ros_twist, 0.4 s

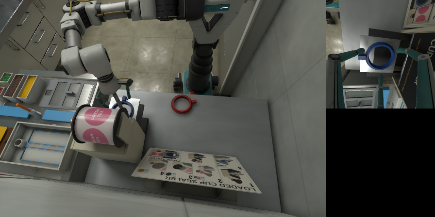R 440 -429 180, 13 -2 -99, 86 -49 12, 112, tips 0 -62 199, 54 31 200, -55 32 200. Base. Camera 775 -165 887, -41 -9 -91, -2 100 -9

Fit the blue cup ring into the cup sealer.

twist: {linear: {x: -0.050, y: 0.078, z: 0.150}, angular: {x: -0.16, y: -0.35, z: -0.12}}
gripper: {position: 0.112}
thumb: {thumb_x: 0.000, thumb_y: 0.000, thumb_z: 0.000}
index: {index_x: 0.000, index_y: 0.000, index_z: 0.000}
middle: {middle_x: 0.000, middle_y: 0.000, middle_z: 0.000}
cmd_vel: {linear: {x: 0.000, y: 0.000}, angular: {z: 0.000}}
